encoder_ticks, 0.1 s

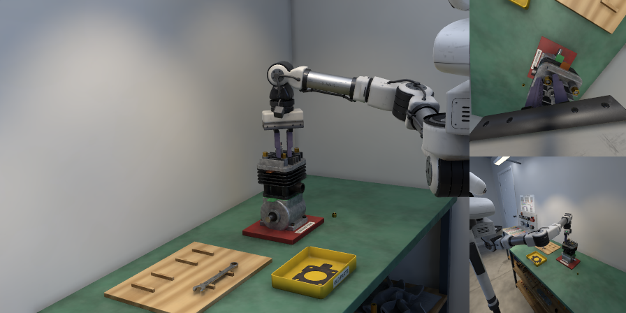R joints 64 102 -82 76 -81 101 -113, 777 -253 250, 0 0 -100, 81 59 0, 20. Torso joints 662. Base. Camera -61 1241 680, 54 -80 -25, -84 -55 -6
2775,3205,1119,2907,1132,3196,764,20,662,0,0,2048

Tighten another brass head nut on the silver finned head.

2773,3196,1129,2907,1121,3204,441,21,662,0,0,2048
